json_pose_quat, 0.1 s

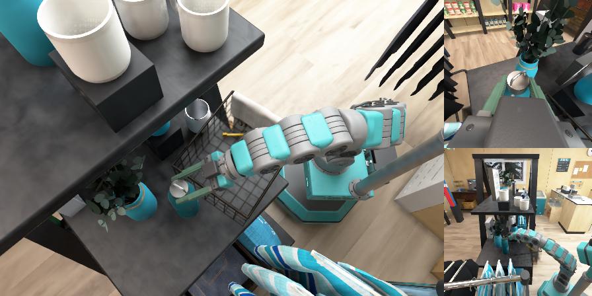R 634 288 221, 81 23 -54, 27 -96 0, 46. Camera 541 471 916, -1 -39 -92, -100 -1 2
{"arm": {"position": [0.634, 0.288, 0.221], "rotation": [0.065, -0.868, -0.118, -0.478], "gripper": 0.046}}

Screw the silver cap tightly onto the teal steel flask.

{"arm": {"position": [0.637, 0.289, 0.211], "rotation": [0.006, -0.880, -0.017, -0.474], "gripper": 0.033}}
